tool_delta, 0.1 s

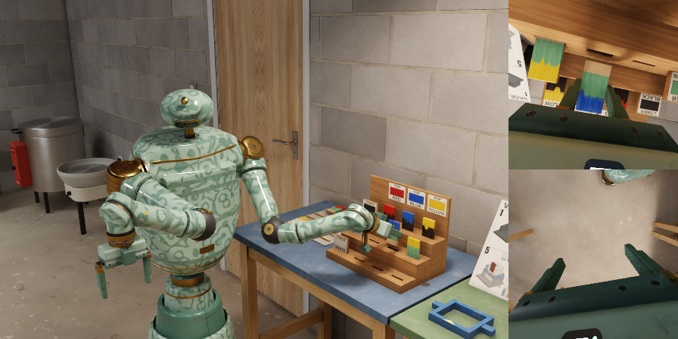R -350 669 1225, 0 100 0, 80 0 60, 110. L 454 738 1679, 71 47 52, -59 0 81, 44. Base. Camera 1663, -1 29 96, 100 3 0

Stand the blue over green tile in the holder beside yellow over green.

L508501508501492499491 B500500500
